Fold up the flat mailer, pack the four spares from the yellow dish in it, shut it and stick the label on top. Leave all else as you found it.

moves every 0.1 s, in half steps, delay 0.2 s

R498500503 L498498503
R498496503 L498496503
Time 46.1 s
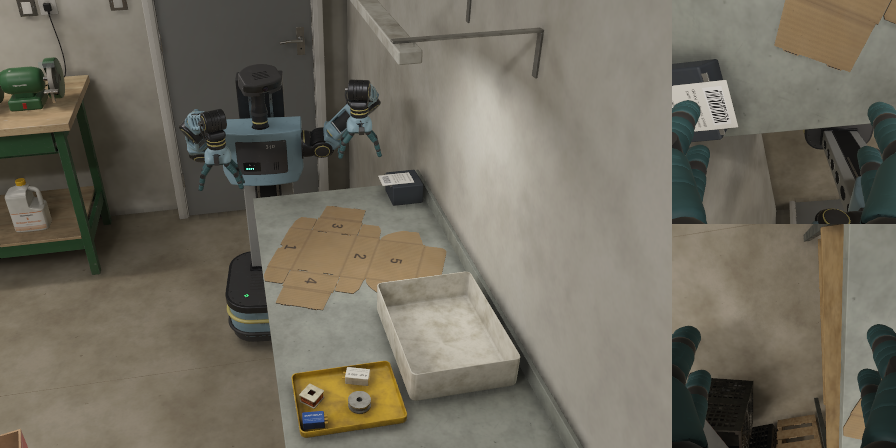C532 R397763732500600500600500505112t519434631i519566631m481566631r481434631e368739795 L512752764500600500400500494112t519566631i519434631m481434631r481566631e518734832

R498488503e502492497 L498486503e499488497
R498476503e501476498 L497474501e499474497
R496460502e498458499 L497460501e499458497
R496448502e504452498 L496446502e498448496
R496436502e513456494 L498434503e494442494
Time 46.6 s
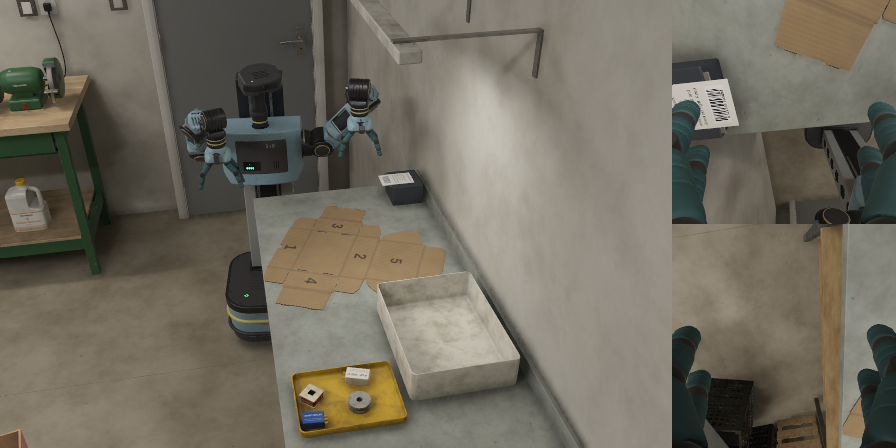C532 R398761732500600500600500505112t519434631i519566631m481566631r481434631e369738795 L512751764500600500400500494112t519566631i519434631m481434631r481566631e518732832

R498432503e518460492 L498430503e492442493
R498436503e516458493 L499436502e494444494
R498442503e509454496 L497442501e496446495
R498446503e504452498 L497444501e498446496
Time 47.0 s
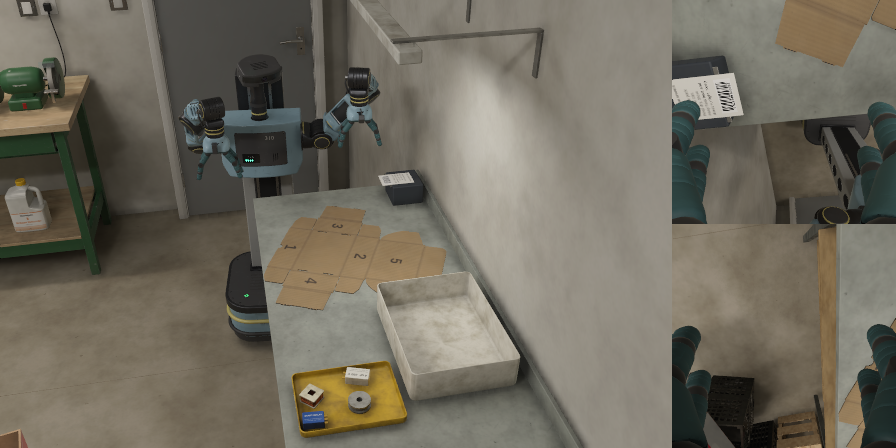C532 R397749732500600500600500505112t519434631i519566631m481566631r481434631e371728794 L512739765500600500400500494112t519566631i519434631m481434631r481566631e517721831

R498448503e498448499 L496448502e499448497
R498448503e498448499 L498446503e501448498
R496448502e501448498 L498446503e501448498
R496446502e503448499 L498444503e499446497
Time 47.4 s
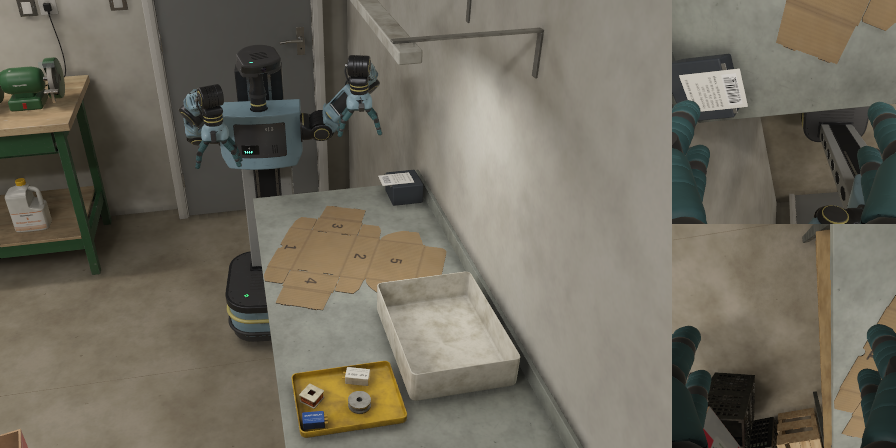C532 R398741732500600500600500505112t519434631i519566631m481566631r481434631e371722794 L512731764500600500400500494112t519566631i519434631m481434631r481566631e517714831

R496444502e505450499 L496442502e498444496
R498446503e501446498 L496444502e498444496
R498446503e498446499 L496446502e499446497
R498444503e501448498 L499444502e499446497
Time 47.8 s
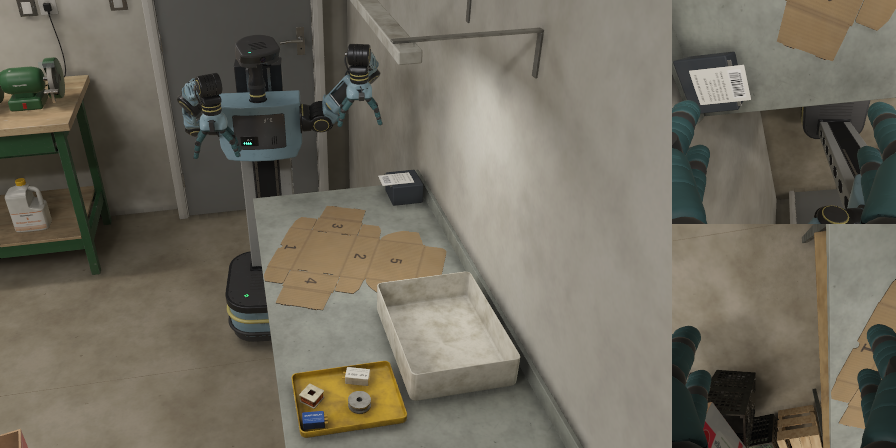C532 R397732731500600500600500505112t519434631i519566631m481566631r481434631e371712794 L512722764500600500400500494112t519566631i519434631m481434631r481566631e517705831

R497444505e501446498 L499444502e499444497
R497448505e498446499 L499446502e499446497
R497456505e487440502 L496454502e503450499
R496468502e486450504 L496466502e504460500
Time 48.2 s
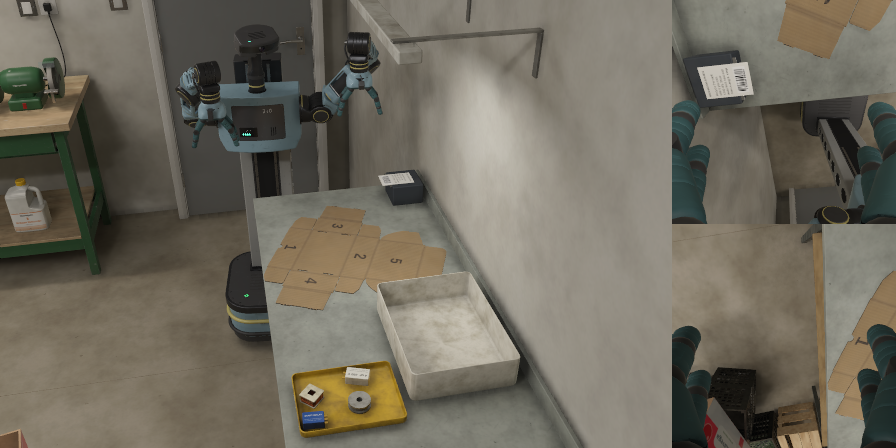C532 R398722732500600500600500505112t519434631i519566631m481566631r481434631e370700795 L512712764500600500400500494112t519566631i519434631m481434631r481566631e517693831

R496482502
hold
hold
hold
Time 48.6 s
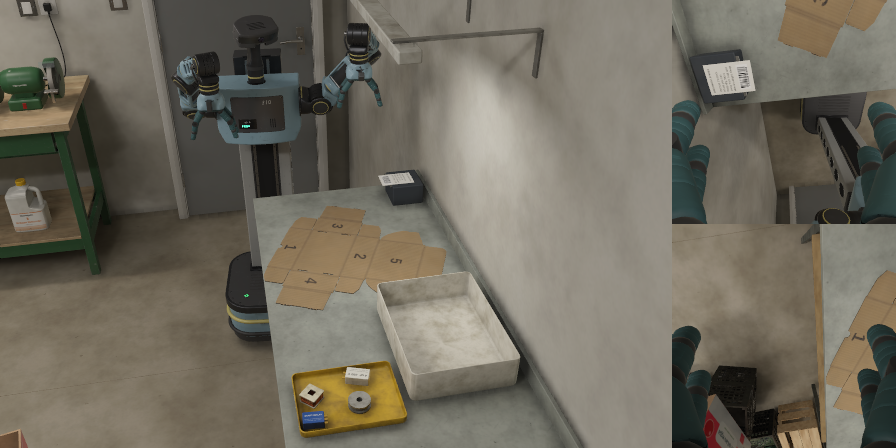C532 R397717731500600500600500505112t519434631i519566631m481566631r481434631e368694795 L512707764500600500400500494112t519566631i519434631m481434631r481566631e518688832

B500498501
B502492502
B504483504
B506474507
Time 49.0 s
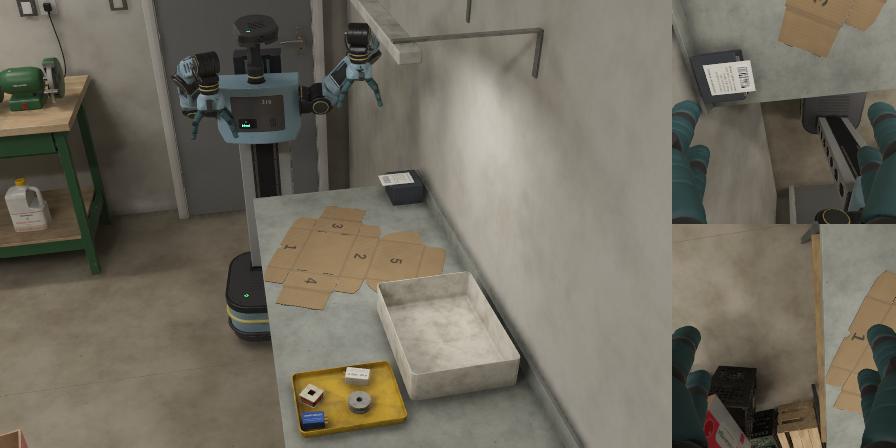C532 R398717731500600500600500505112t519434631i519566631m481566631r481434631e368694795 L512707764500600500400500494112t519566631i519434631m481434631r481566631e517688832

B507465509
B509457511
B511450513
B512444515
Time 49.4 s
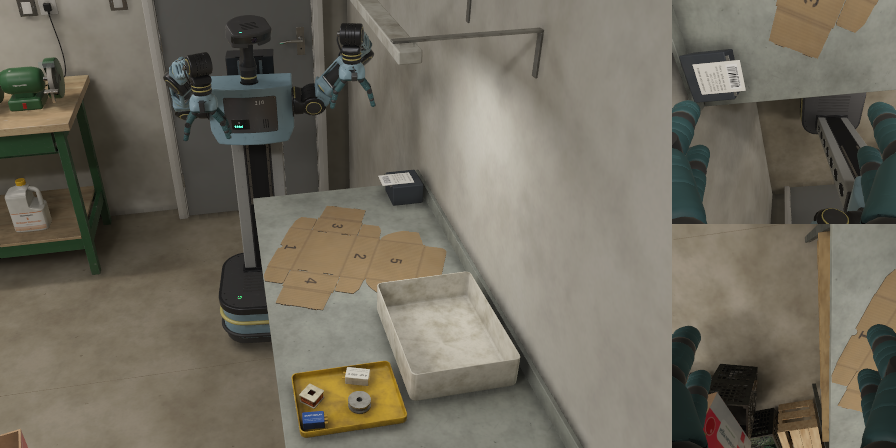C532 R389717728500600500600500507112t519434631i519566631m481566631r481434631e356694790 L502707763500600500400500492112t519566631i519434631m481434631r481566631e504688830

B513439516
B514435517
B516431517
B516429518
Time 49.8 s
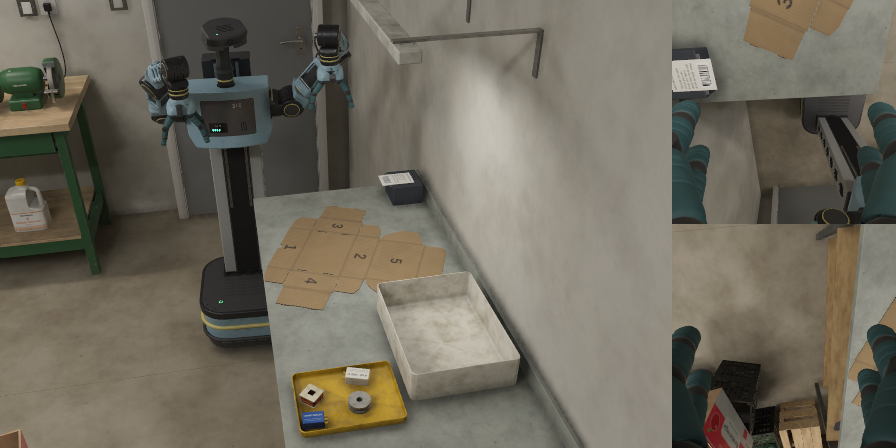C532 R371717720500600500599500512112t519434631i519566631m481566631r481434631e335694780 L483707761500600500401500488112t519566631i519434631m481434631r481566631e482688827

B516428519
B516429519
B515431518
B514434517
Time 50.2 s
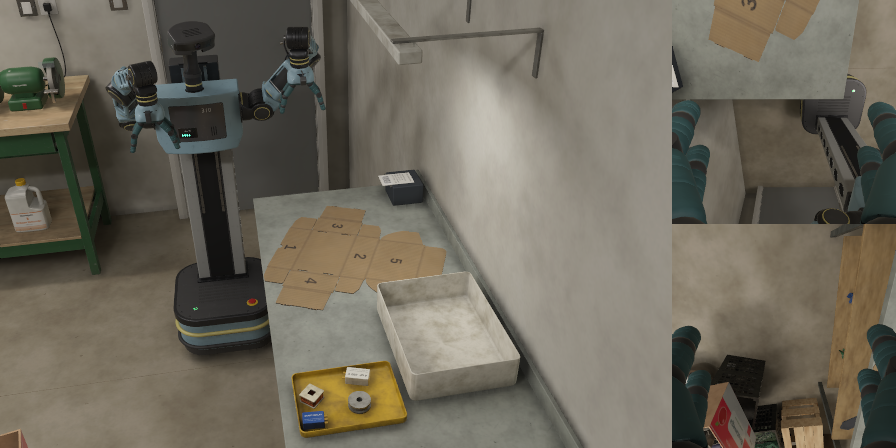C532 R350717709500600500599500517112t519434631i519566631m481566631r481434631e311694768 L459707755500600500402500482112t519566631i519434631m481434631r481566631e455688822

B514437516
B513442515
B511448514
B510456512
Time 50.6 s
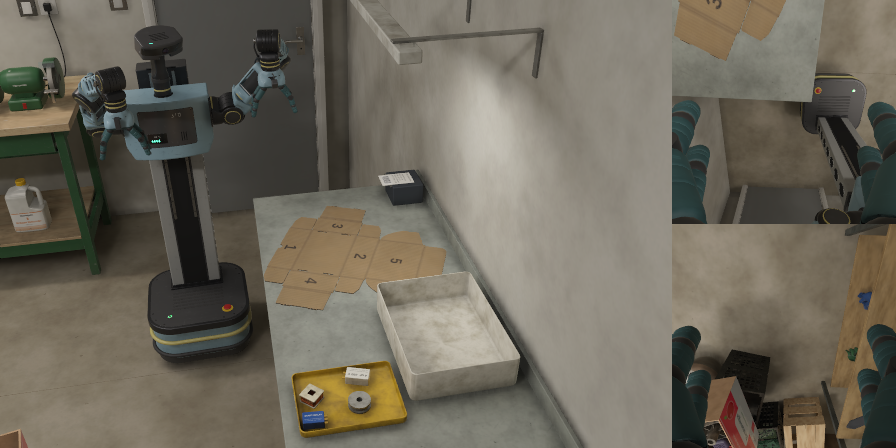C532 R331717699500600500598500522112t519434631i519566631m481566631r481434631e290694755 L438706750500600500403500478112t519566631i519434631m481434631r481566631e431688817

B508463510
B506471507
B504480505
B503489503
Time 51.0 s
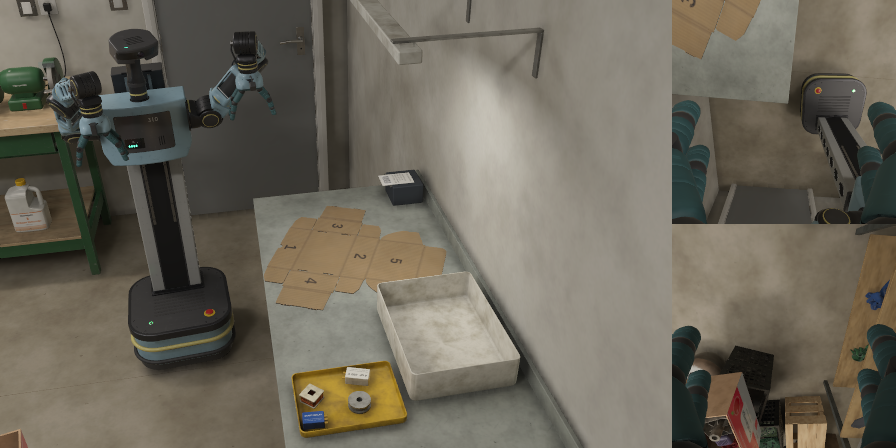C532 R320717692500600500597500525112t519434631i519566631m481566631r481434631e279694749 L425706746500600500403500475112t519566631i519434631m481434631r481566631e419688814

B502496503
B505498507
B511496514
B518492522
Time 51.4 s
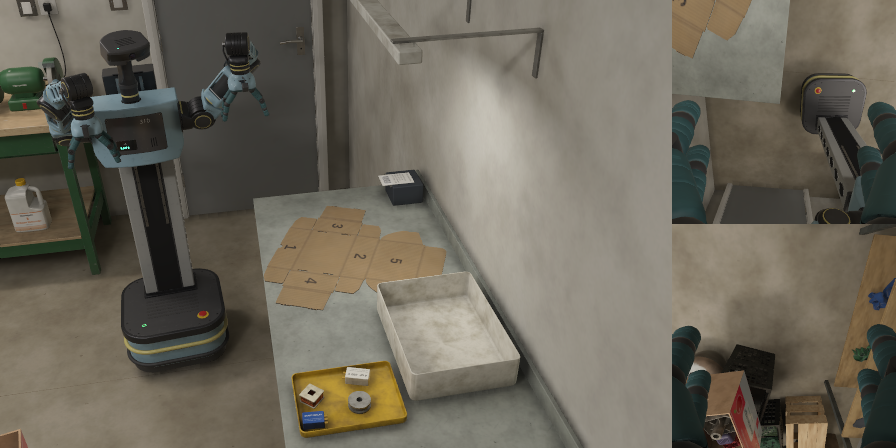C532 R316717689500600500597500526112t519434631i519566631m481566631r481434631e275694746 L421706745500600500404500473112t519566631i519434631m481434631r481566631e414688812

B524489530
B530487537
B536485544
B541483550
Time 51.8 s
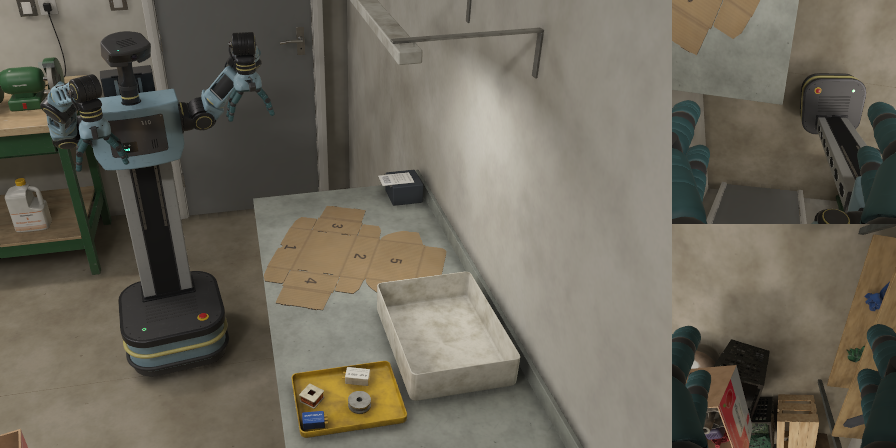C532 R325717682500600500595500533112t519434631i519566631m481566631r481434631e281694732 L426707745500600500406500467112t519566631i519434631m481434631r481566631e413688811

B546481557
B550480562
B554479566
B557478570
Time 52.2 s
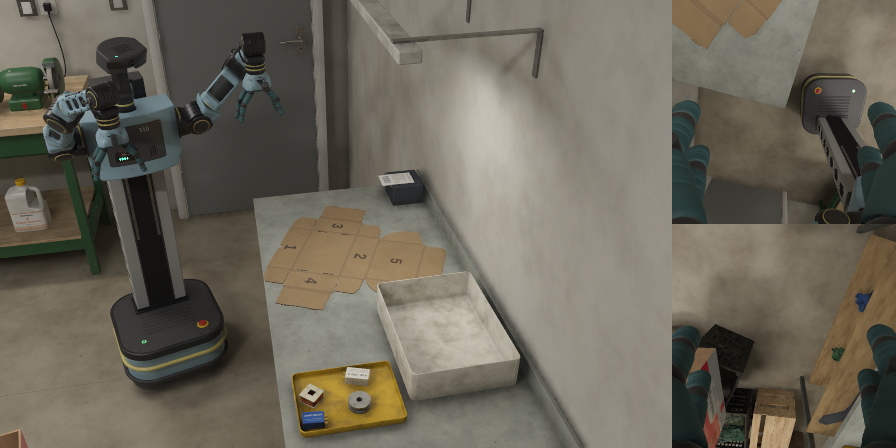C532 R342717669500600500590500544112t519434631i519566631m481566631r481434631e290694716 L434707745500600500411500455112t519566631i519434631m481434631r481566631e413688809

B559476573
B561476576
B563476577
B564476578
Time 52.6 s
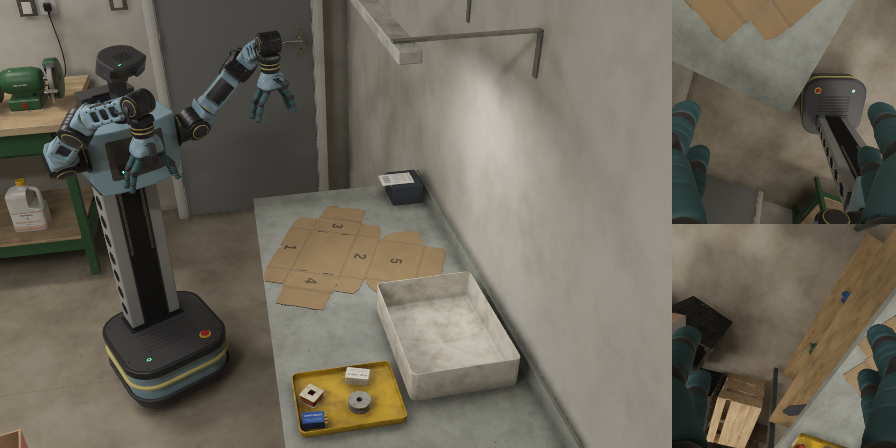C532 R370717654500600500579500561112t519434631i519566631m481566631r481434631e310694690 L445707746500600500421500438112t519566631i519434631m481434631r481566631e412688805

B563475578
B562476578
B561476576
B560477573
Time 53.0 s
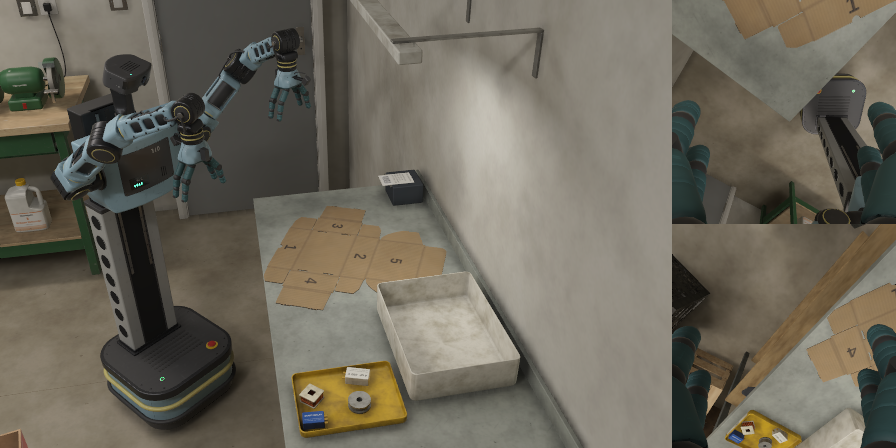C532 R410717643500600500561500579112t519434631i519566631m481566631r481434631e346694661 L459707752500600500440500420112t519566631i519434631m481434631r481566631e412688800

B557478569
B553479566
B549480561
B545481556
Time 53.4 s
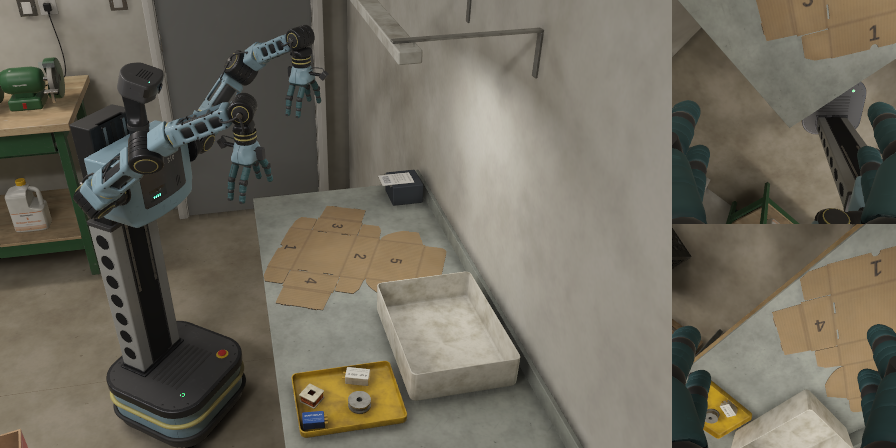C532 R439717642500600500545500589112t519434631i519566631m481566631r481434631e370694650 L468706758500600500455500411112t519566631i519434631m481434631r481566631e413688797

B541483550
B535485544
B529488537
B523490529
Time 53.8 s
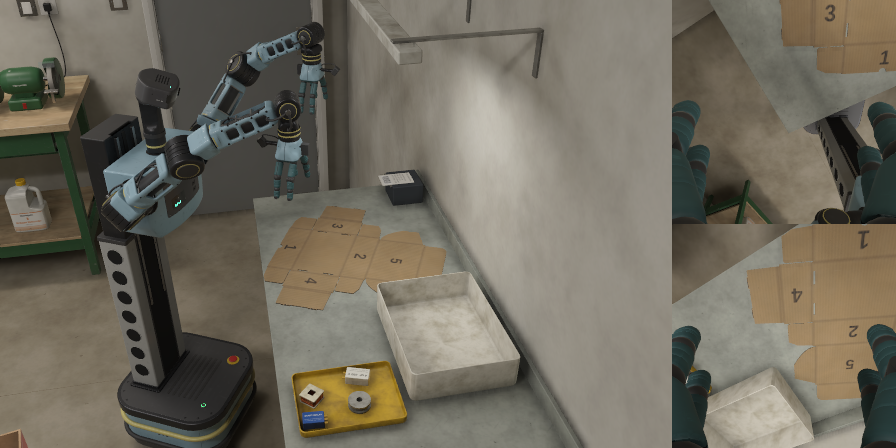C532 R466717646500600500530500595112t519434631i519566631m481566631r481434631e396694642 L475707765500600500471500404112t519566631i519434631m481434631r481566631e414688795

B518492522
B511495514
hold
hold
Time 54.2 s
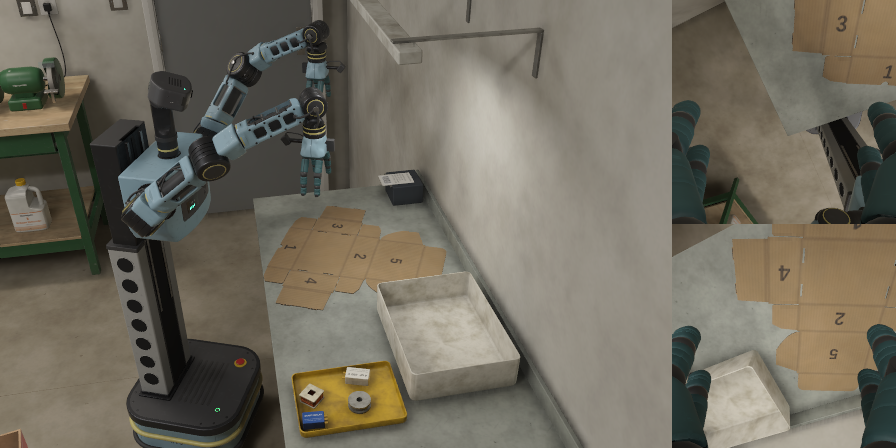C532 R481717651500600500521500598112t519434631i519566631m481566631r481434631e412693639 L479707769500600500480500402112t519566631i519434631m481434631r481566631e415688793

hold
B503500500
B510499501
B518498501
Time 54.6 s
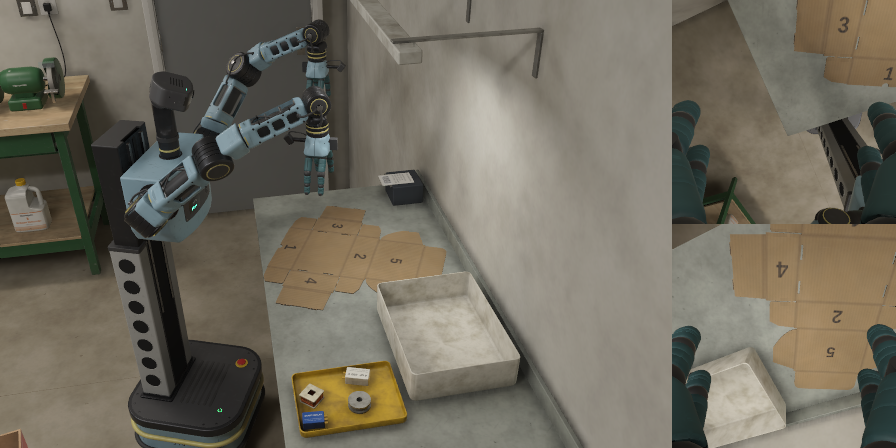C532 R481716651500600500520500598112t519434631i519566631m481566631r481434631e412693639 L478706770500600500480500402112t519566631i519434631m481434631r481566631e415688793

B519497500
hold
hold
hold
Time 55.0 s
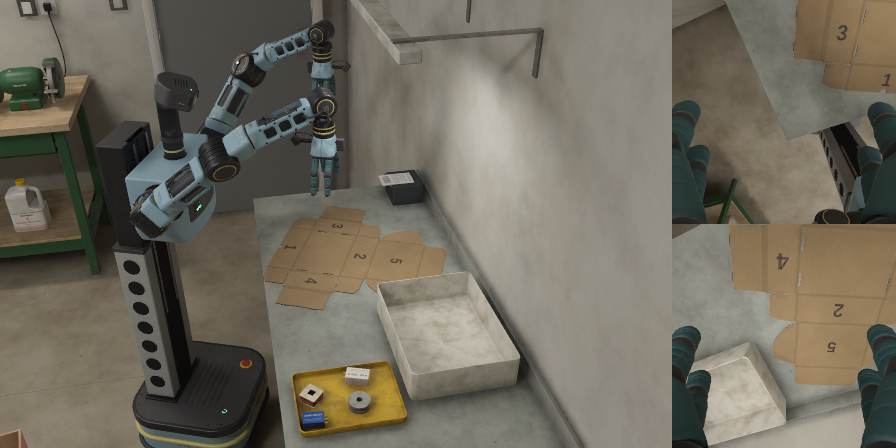C532 R489717649500600500520500598112t519434631i519566631m481566631r481434631e419694637 L486707767499600500480500402112t519566631i519434631m481434631r481566631e422688791

hold
hold
hold
hold
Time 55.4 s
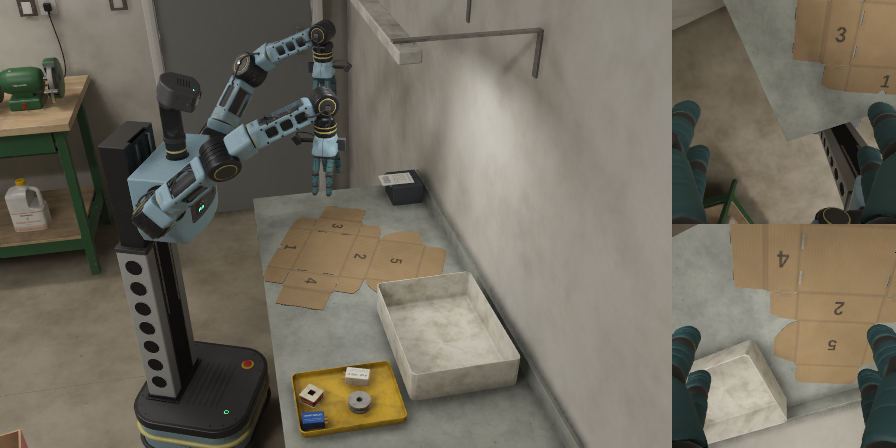C532 R486716649501600500520500598112t519434631i519566631m481566631r481434631e418693637 L483706768500600500480500402112t519566631i519434631m481434631r481566631e421688791

hold
hold
hold
hold
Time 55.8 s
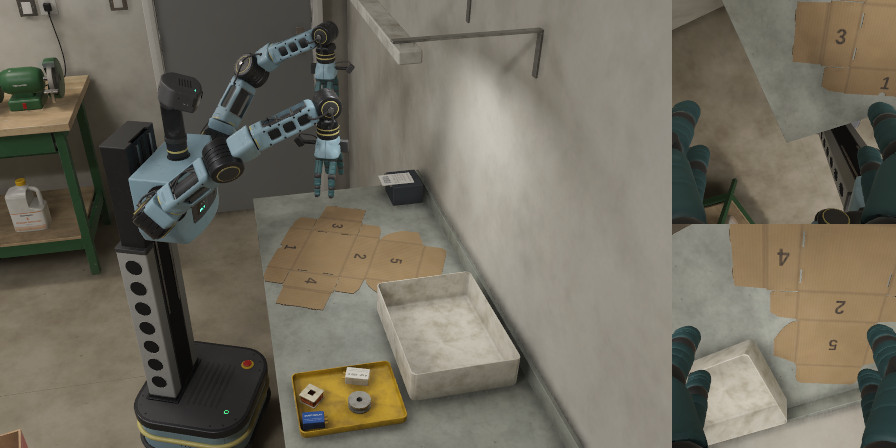C532 R488717649500600500520500598112t519434631i519566631m481566631r481434631e418694637 L485707768500600500480500402112t519566631i519434631m481434631r481566631e421688791

hold
hold
hold
R494498499
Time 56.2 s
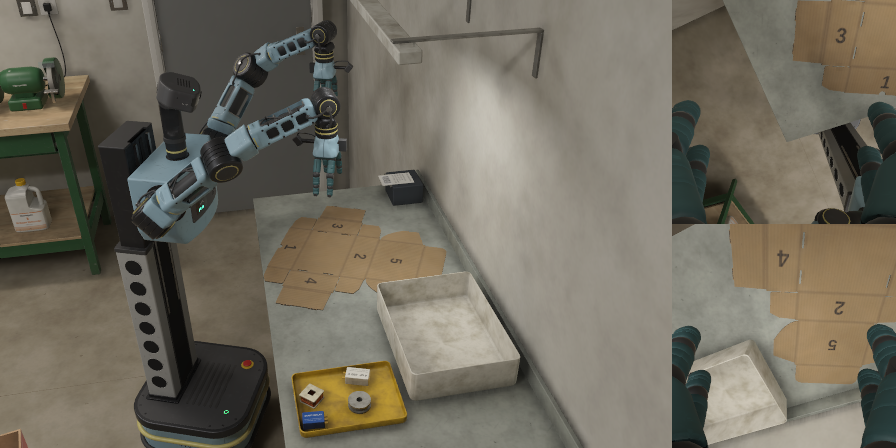C532 R487717649500600500520500598112t519434631i519566631m481566631r481434631e418694637 L485707768500600500480500402112t519566631i519434631m481434631r481566631e421688791

hold
hold
hold
hold
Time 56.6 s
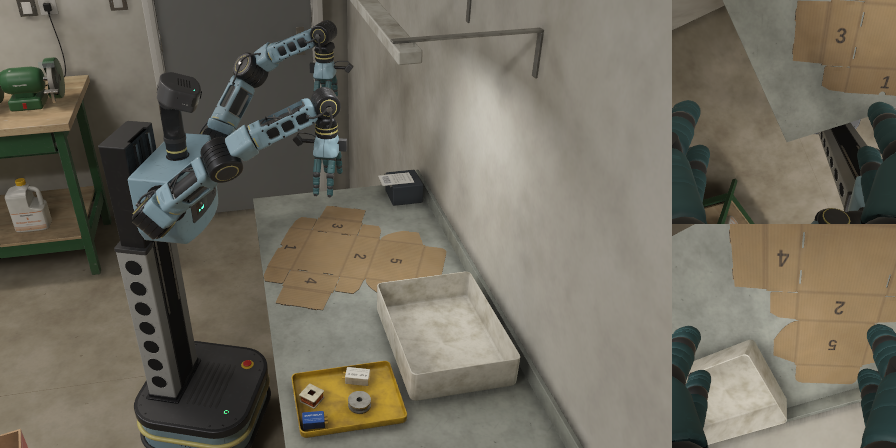C532 R487716649500600500520500598112t519434631i519566631m481566631r481434631e418694637 L484707768500600500480500402112t519566631i519434631m481434631r481566631e421688791

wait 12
R497502498
R498506496498496499500
R499512495497492501500
R498518492496488500500
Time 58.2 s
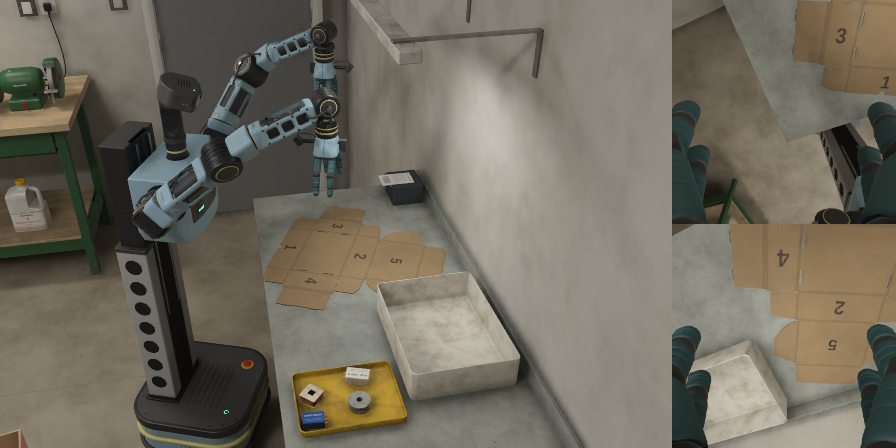C532 R487717649500600500520500598112t519434631i519566631m481566631r481434631e418694637 L485707768500600500480500402112t519566631i519434631m481434631r481566631e421688791

R499526490495484501500
R499536486495478501500e494494487
R500546484494472503500e492494486
R498554480491468504500e490492482
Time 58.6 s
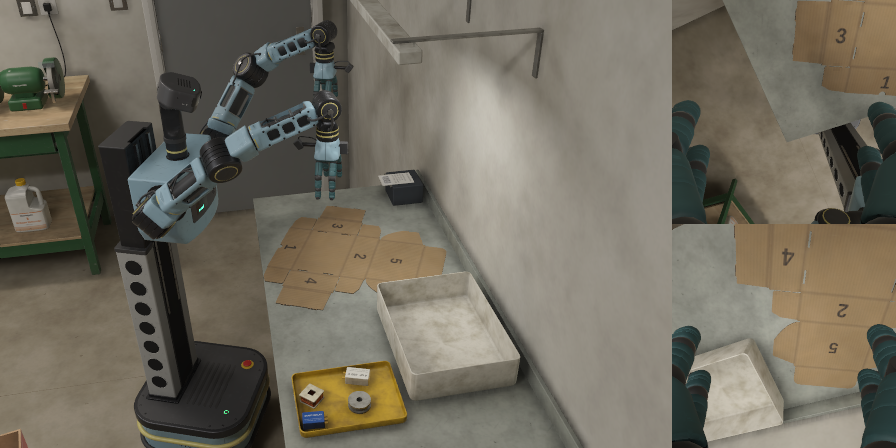C532 R488719648500600498515502599112t519434631i519566631m481566631r481434631e418693636 L485707768500600500480500402112t519566631i519434631m481434631r481566631e421688791

R494564478491464504500e488490477
R487574474491460507500e486490473
R481586470492454509500e484490472
R473594468496450511500e482490468
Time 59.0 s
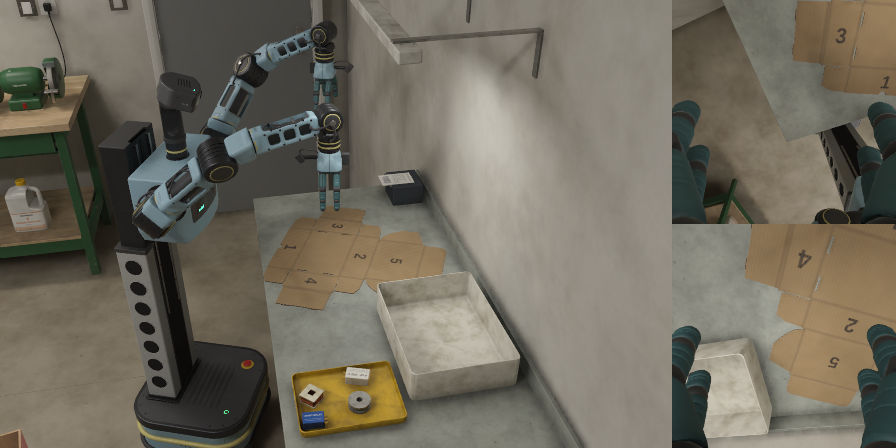C532 R488728645498600493497507600112t519434631i519566631m481566631r481434631e416691632 L485707768500600500480500402112t519566631i519434631m481434631r481566631e421688791

R468602467498446508500e476488465
R478594471504442493500e467482457
R506564482509440468500e454476452
R538520502516442442500e443472450
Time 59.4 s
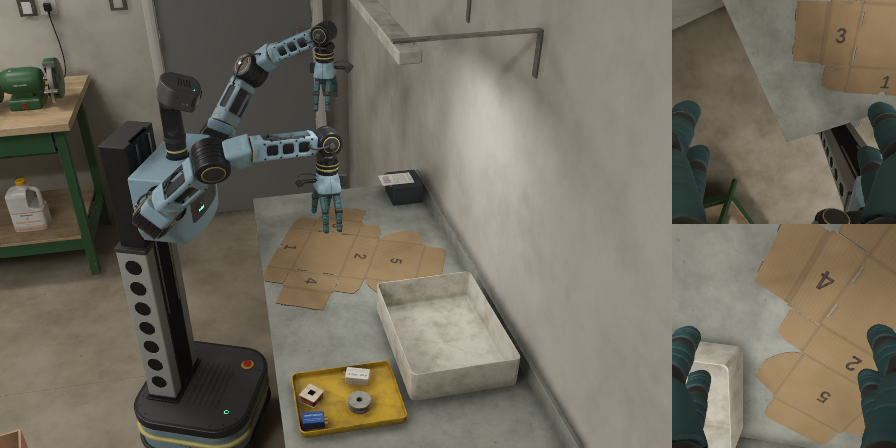C532 R484746640496599488465509593112t519434631i519566631m481566631r481434631e411688625 L485707768500600500480500402112t519566631i519434631m481434631r481566631e421688791

R562472520521446422500e435472448
R573432538524448408500e428476448
R569398552525450399500e425480446
R558372562527456391500
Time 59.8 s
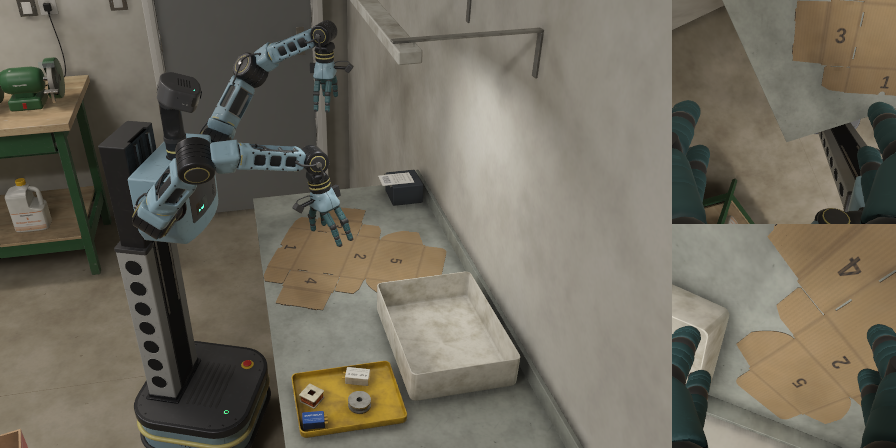C532 R492750640530595501440518578112t519434631i519566631m481566631r481434631e401684617 L485707768500600500480500402112t519566631i519434631m481434631r481566631e421688791

R545354569541470392500e438506431
R531352574562480402500e460526426
R512368579580484427500e486540429
R493394586588478452500e506544439
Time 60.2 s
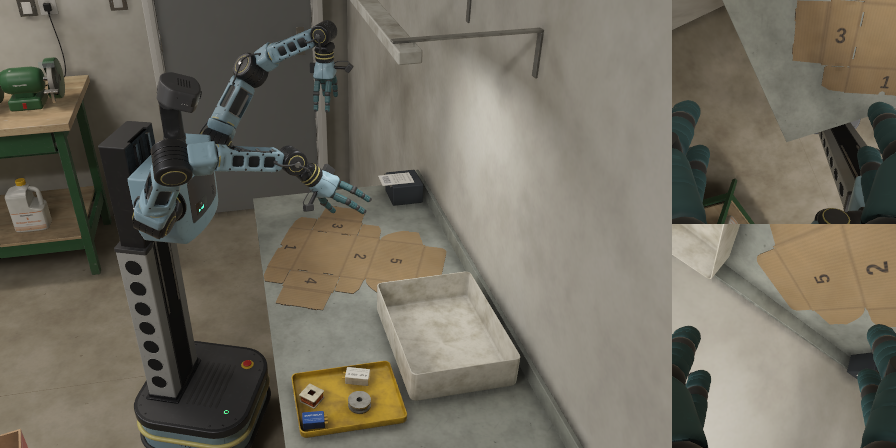C532 R503729651576560526442543569112t519434631i519566631m481566631r481434631e390683607 L484706768500600500480500402112t519566631i519434631m481434631r481566631e421688791

R476418592588468477500e520546451
R460440595582458495500e528546461
R442460598573448510500e532548465
R425480595565440524500e533548471
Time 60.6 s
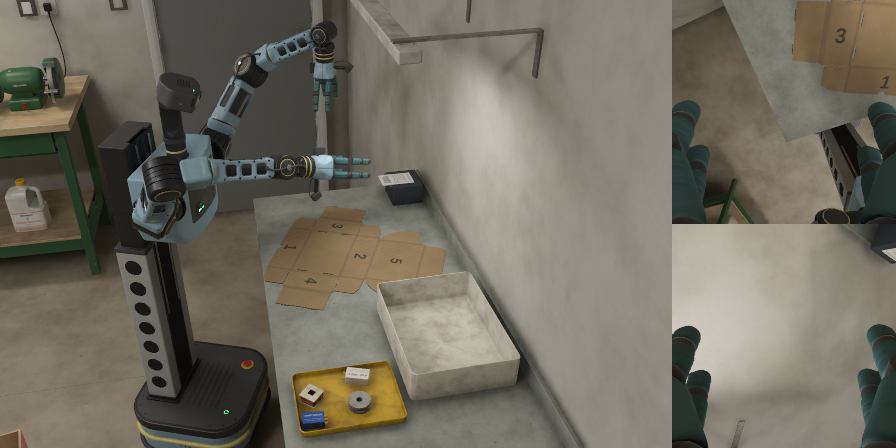C532 R503712664583522552444526579112t519434631i519566631m481566631r481434631e390688600 L485707767500600500480500402112t519566631i519434631m481434631r481566631e421688791

R412498585553436536500e530544476
R403516573540434547500e528544480
R398534558525434556500e526544480
R398552542509438563500e525544482
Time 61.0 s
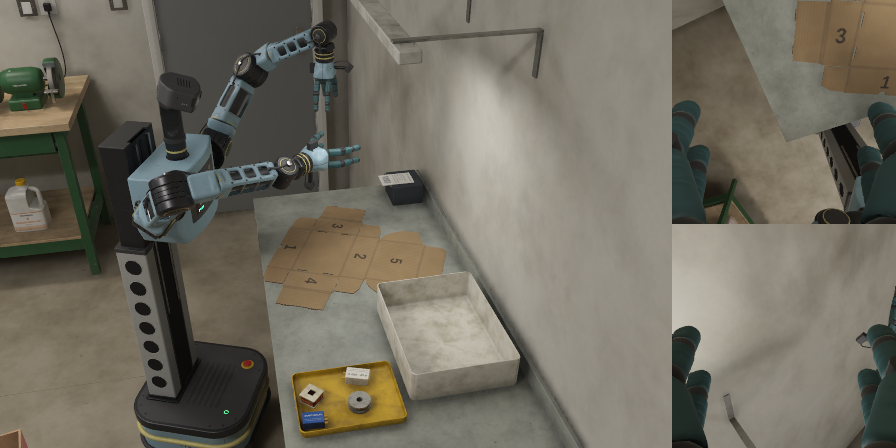C532 R492707681561503579421492561112t519434631i519566631m481566631r481434631e395696595 L485707768500600500480500402112t519566631i519434631m481434631r481566631e421688791

R401568525494446569500e521544480
R410584507481454572500e520542482
R420596490468466574500e516540484
R435604473457478572500e515540486
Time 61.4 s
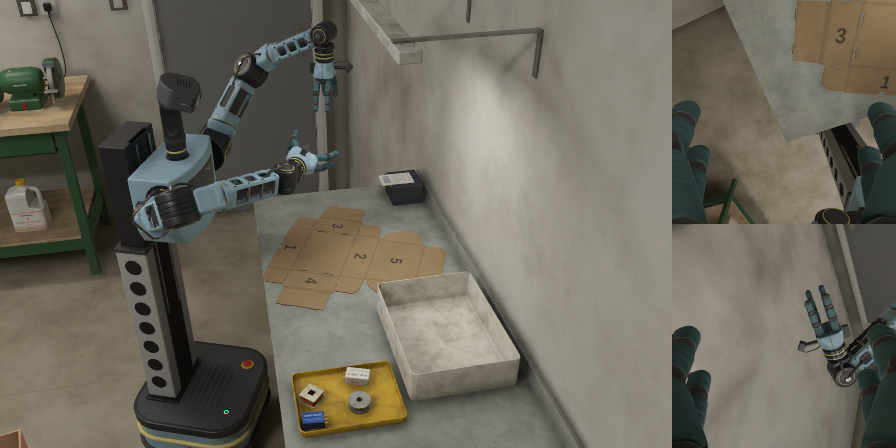C532 R472716690523512597415454526112t519434631i519566631m481566631r481434631e399705590 L485707768500600500480500402112t519566631i519434631m481434631r481566631e421688791

R450606459448492569500e513538487
R466606447444504564500e512536488
R479604437440516558500e511534490
R492600430441526553500e509536489
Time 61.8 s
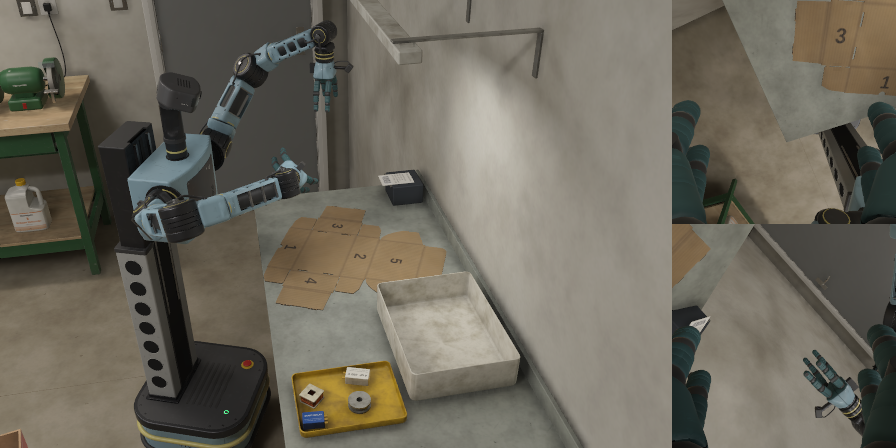C532 R461732687502535594433431527112t519434631i519566631m481566631r481434631e400710588 L485707768500600500480500402112t519566631i519434631m481434631r481566631e421688791

R503592425440534546500e508530491
R510584420442542540500e507528492
R517572420446546533500e504524493
R522564420450550526500e505522496
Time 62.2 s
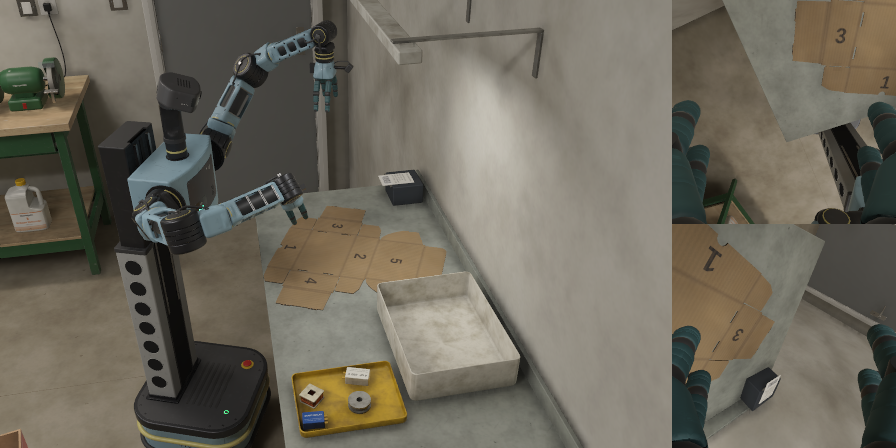C532 R458750676495564577460428557112t519434631i519566631m481566631r481434631e401716585 L485707768500600500480500402112t519566631i519434631m481434631r481566631e421688791

R524552424456550520500e503522495
R524544428460550516500e501520494
R522534434465546512500e502516497
R520528442472542509500e502514497
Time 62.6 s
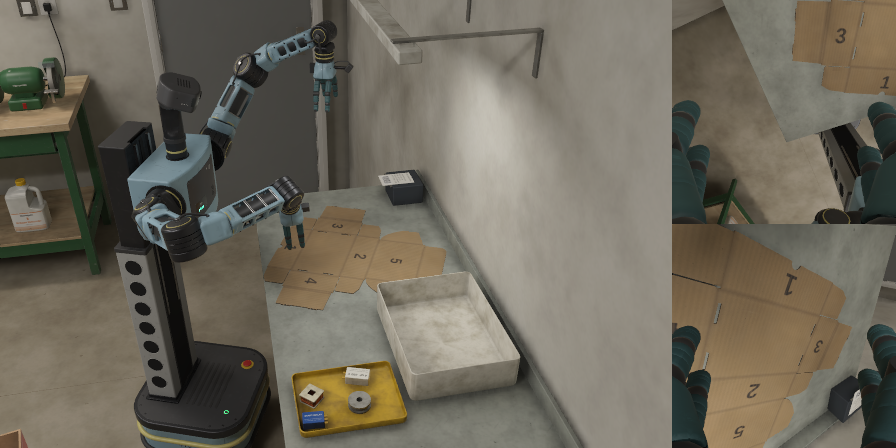C532 R460762662499583556490444582112t519434631i519566631m481566631r481434631e401720584 L485707768500600500480500402112t519566631i519434631m481434631r481566631e421688791

R519520453476536505500e501508498
R515514462482530503500e501508498
R509510473486522501500e501508498
R506506482e503508499
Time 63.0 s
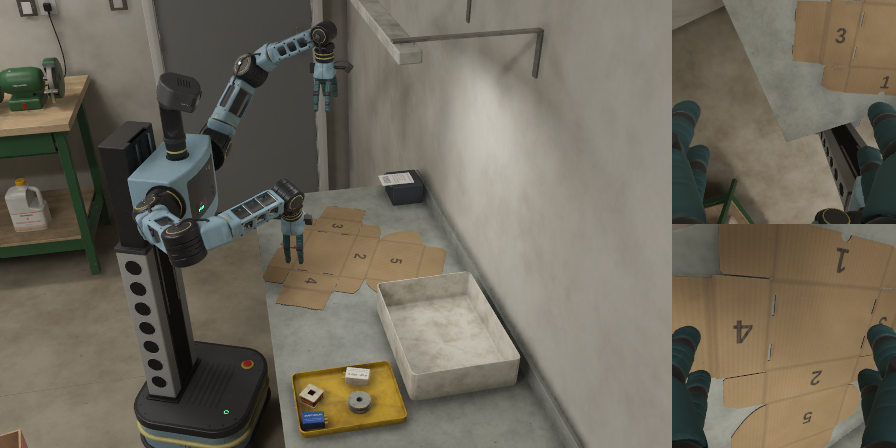C532 R464768651506592538516461591112t519434631i519566631m481566631r481434631e401722583 L485706767500600500480500402112t519566631i519434631m481434631r481566631e421688791

Re503500502
hold
hold
hold
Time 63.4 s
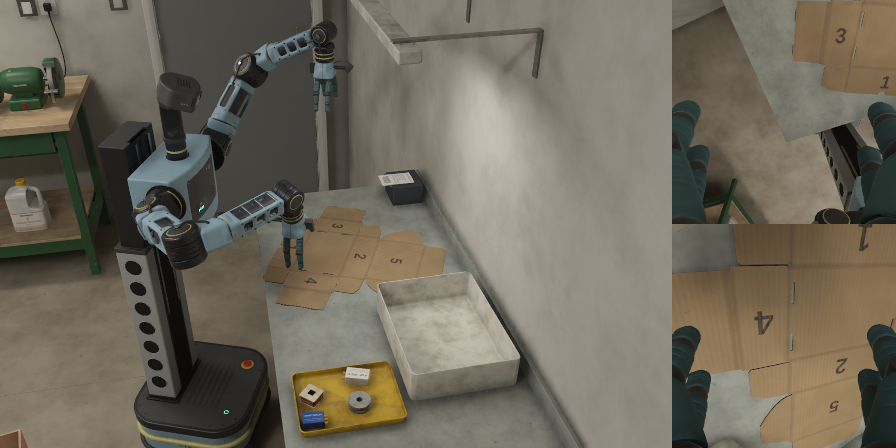C532 R465769648508594533523466591112t519434631i519566631m481566631r481434631e401723583 L485706767500600500480500402112t519566631i519434631m481434631r481566631e421688791

hold
hold
R496498500
hold
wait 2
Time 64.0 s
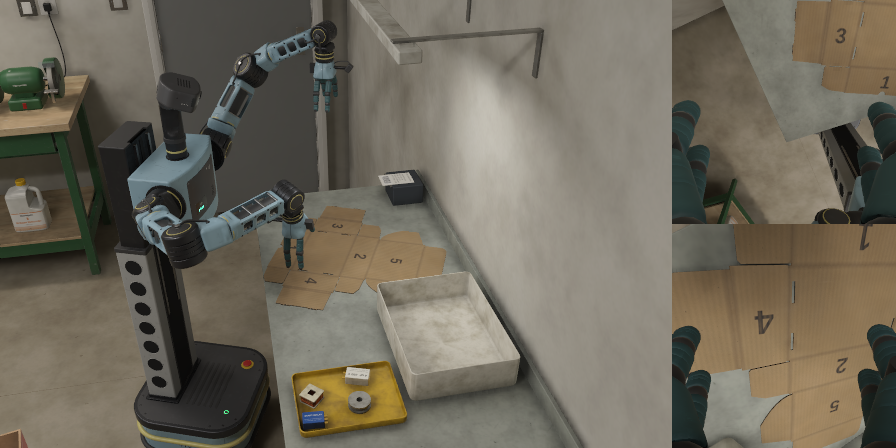C532 R465769648508594533523466591112t519434631i519566631m481566631r481434631e401723583 L485707768500600500480500402112t519566631i519434631m481434631r481566631e421688791

R498500499t500501500i500499500m500499500r500501500 L497504498500494500500t500499500i500501500m500501500r500499500
R509506496503502499500t500512500i500488500m500488500r500512500 L499532486498458503500t500488500i500512500m500512500r500488500e514520515
R520516493 L500564472495418509500e530544532
R528522491505500499500t500511500i500489500m500489500r500511500 L503588463493388512500t500489500i500511500m500511500r500489500e535558539
R533526492t500511499i500490499m500490499r500510499 L506598459490376513500t500489500i500511500m500511500r500489500e532560540
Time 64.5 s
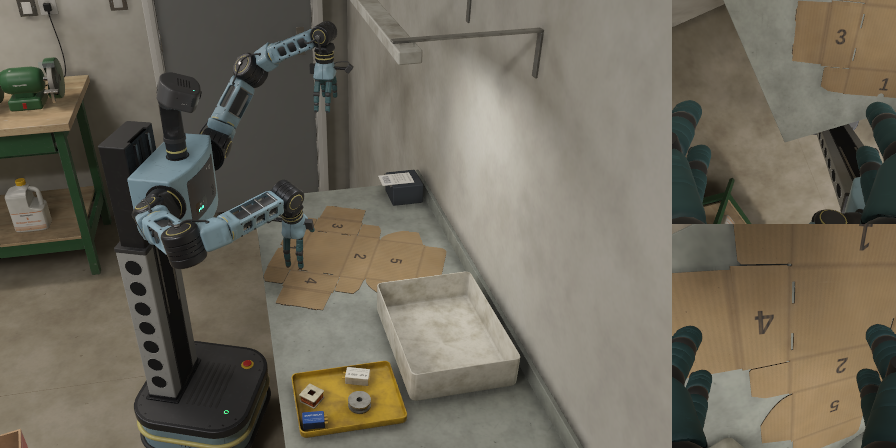C532 R466770648509594534523465591102t519441632i519560632m481560632r481440632e401723583 L484709766499600500492500400103t519559632i519440632m481440632r481560632e423691793

R533524492505500499500t500511497i500489499m500489499r500511499 L504598458490372513500t500489497i500511499m500511499r500489499e521554536
R530524492t500511491i500489494m500489494r500511494 L500598456490372513500t500489492i500511495m500511495r500489495e516552535
R528524491505500499500t500517483i500487487m500487487r500513487 L498598457492372514500t500485485i500512488m500512488r500488488e509546531
R531524491506500497500t500515484i500484483m500484483r500516483 L500598456491372516500t500485484i500516483m500516483r500484483e512546528
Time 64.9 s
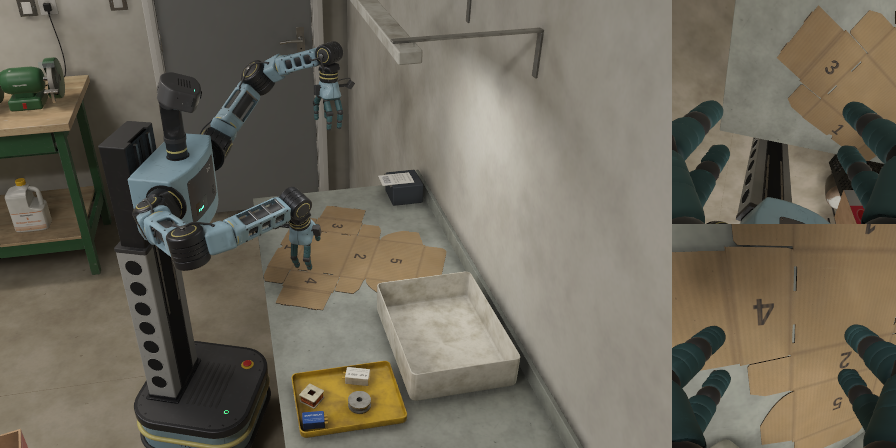C532 R472774646509593536523463590075t519456629i519546631m481546631r481454631e403725584 L486726759495600492559497419075t519544630i519453631m481453631r481547631e427700800

R531526491t500511488i500487485m500487485r500513485 L502598457493372519500t500488487i500514485m500514485r500486485e512540519
R533526492505502496500t500504495i500490489m500490489r500510489 L502598457495372525500t500493492i500510488m500510488r500490488e518540513
R531526491504502498500t500502497i500496495m500496495r500504495 L502600457496374530500t500498497i500504495m500504495r500496495e524540507
R533524492505500499500t500502498i500498497m500498497r500502497 L502600457496374535500t500499498i500502497m500502497r500498497e526540504
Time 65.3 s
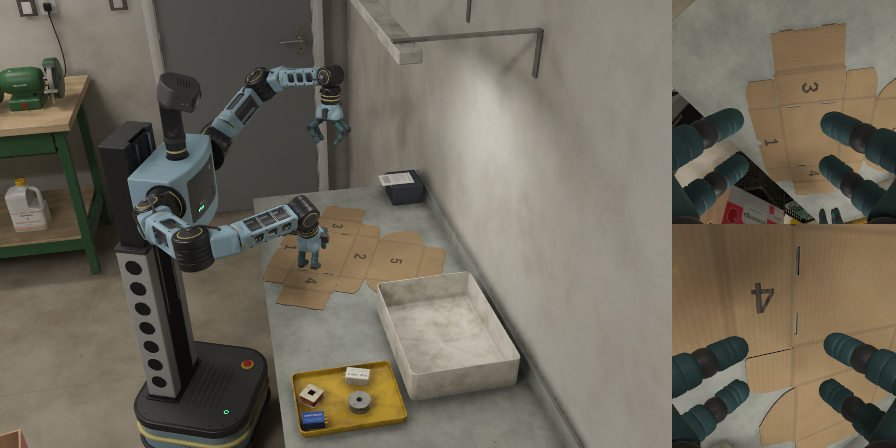C532 R477778645509592539523460589042t519472613i519531616m481531616r481469616e405727585 L486740753494599485596501471043t519528613i519469616m481469616r481531616e428706803

R531524491505500499500t500502499i500498499m500498499r500502499 L502600457496376535500t500499499i500501499m500501499r500498499e527544502
R531524491505500499500t500505497i500492496m500492496r500508496 L504598458496376535500t500495498i500507497m500507497r500493497e519540504
R531524491504502498500t500500501i500499499m500499499r500501499 L506596459496376535500t500498499i500503499m500503499r500497499e521540501
R531524491505500496500t500499501 L515592458496380535500t500501500i500500499m500500499r500501499e524536495
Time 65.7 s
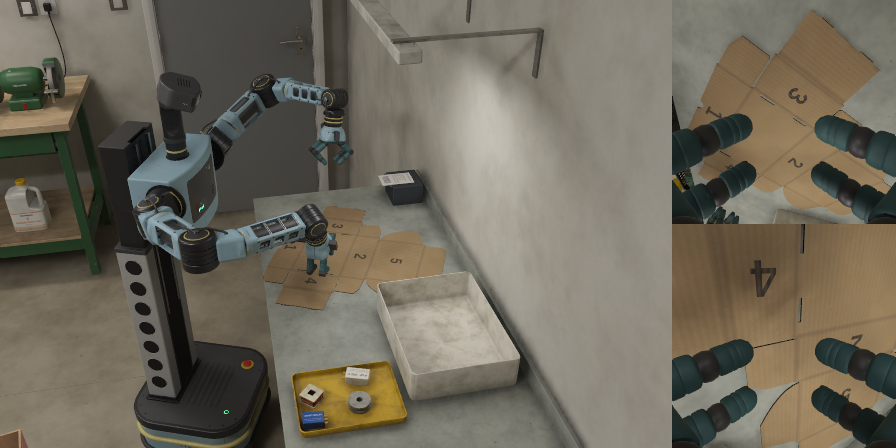C532 R482782644510590542523457587035t519475609i519526610m481526610r481474610e408730587 L487757745490597477589519542035t519525609i519474611m481474611r481526611e432712804

R532524493505500496500 L537590457492404530500t500503501
R533526492506500497500t500499500 L566588455487436522500t500502501i500498500m500498500r500502500
R533526492 L597584453483466513500
R532526489505502499500 L618578453482486508500
